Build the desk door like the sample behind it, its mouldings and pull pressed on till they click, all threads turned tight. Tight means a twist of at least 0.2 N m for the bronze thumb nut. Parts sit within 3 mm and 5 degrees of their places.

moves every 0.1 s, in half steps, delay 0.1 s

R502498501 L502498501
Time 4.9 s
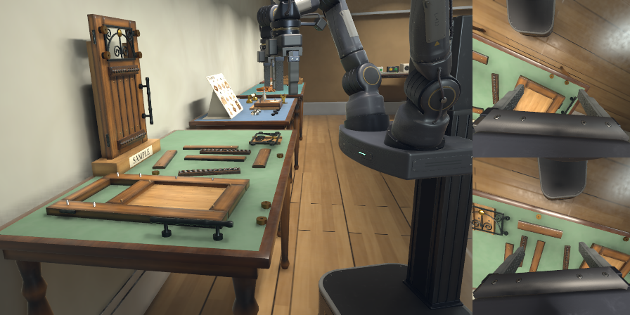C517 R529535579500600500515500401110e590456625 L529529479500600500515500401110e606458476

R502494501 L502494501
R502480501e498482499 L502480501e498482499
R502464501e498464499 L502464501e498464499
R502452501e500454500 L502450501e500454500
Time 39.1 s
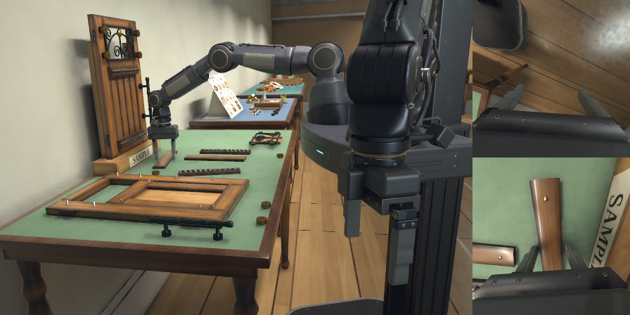C517 R427602603500600500400500504056e491507575 L542572359500600500515500401110e568449395

R502498501500500500497
hold
hold
R502498501500500500497
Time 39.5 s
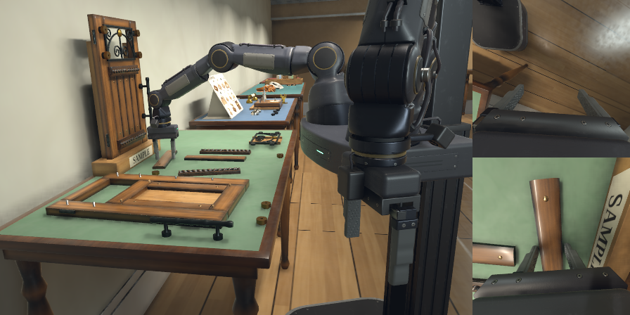C517 R427601603500600500400500504053e491507575 L542572359500600500515500401110e568449395

hold
R502500499500500500497
hold
R502498501500500500497
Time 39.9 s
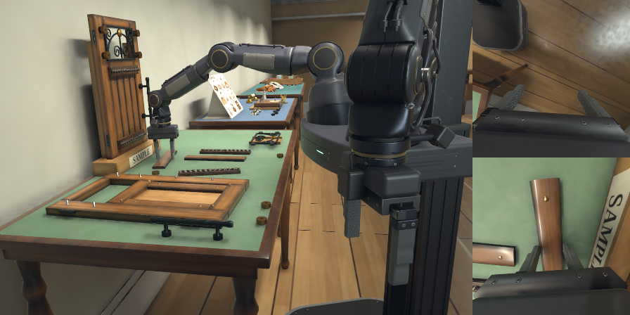C517 R427602603500600500400500504047e491507575 L542572359500600500515500401110e568449395

hold
R502498501499500502497
R502494501
R502480499
R504462493
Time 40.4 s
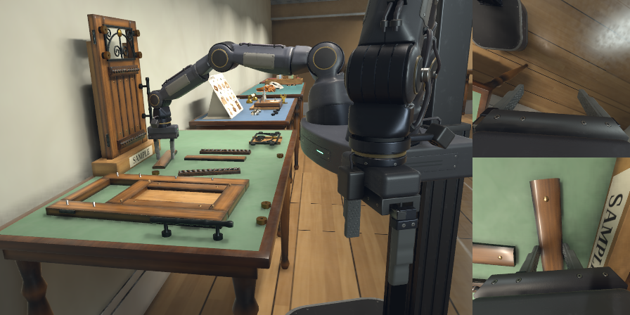C517 R427601603500600500400500504046e491507575 L542572359500600500515500401110e568449395

R509446469502490501500
R515442442499480502500
R524452415499472504500
R528470402499468504500
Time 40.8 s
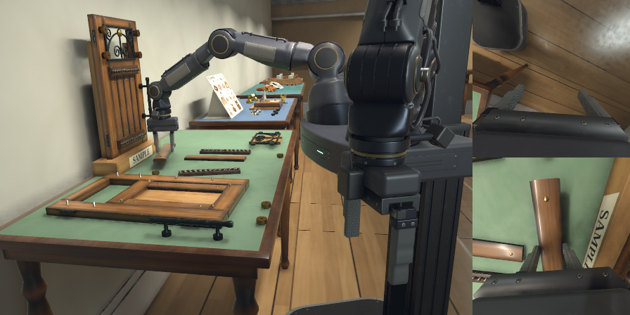C517 R428592596499600500400499497046e492494571 L541572359500600500515500401110e568449395

R529484396497464503500
R530490394496464505500
R530492394496464505500
R529492396495466503500
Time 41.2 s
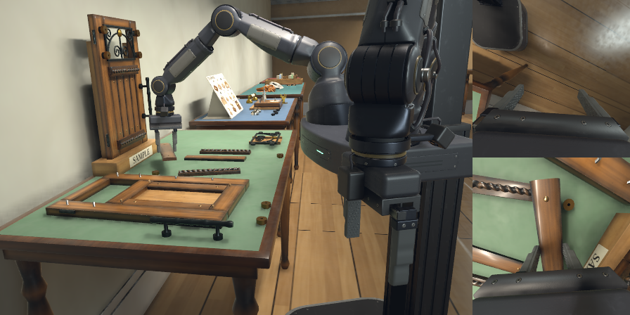C517 R434588574496600497404495471046e496478563 L541572359500600500515500401110e568449395

R530492394495466503500
R530494392495464503500
R530492392495464503500
R530494394495466503500
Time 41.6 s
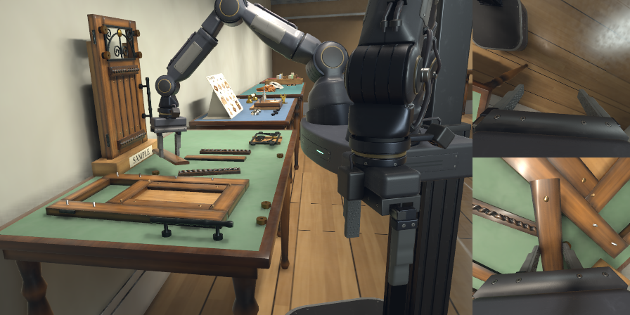C517 R441586551494600493415491448046e498471555 L542572359500600500515500401110e568449395

R529492396495466503500
R529492398495466503500
R532492395496464501500
R531494397496466501500
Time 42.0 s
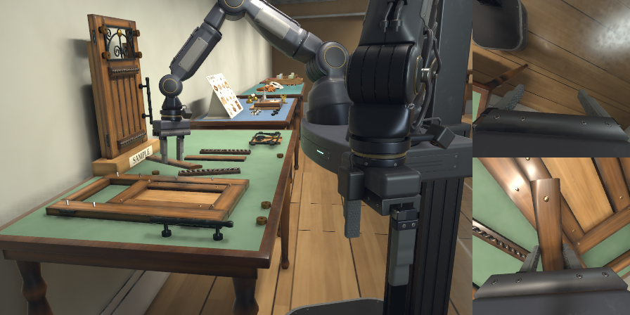C517 R447585528495599488432488428046e500467547 L542572359500600500515500401110e568449395

R530494392494464500500
R531494397494466500500e499504468
R531492399494466500500e500506466
R529492402496466501500e498508464
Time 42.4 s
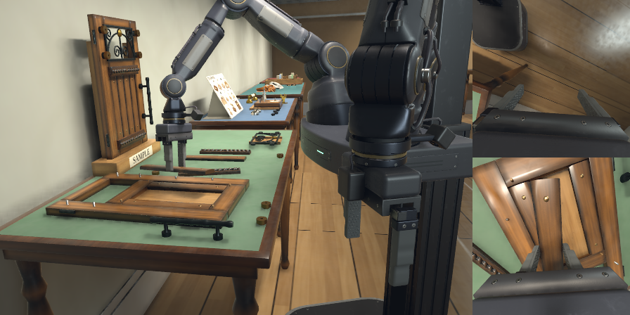C517 R454584505498599484453485413046e500467539 L542572358500600500515500401110e568449395

R525494416496472501500
R520494441496480501500
R511498472
R503496490
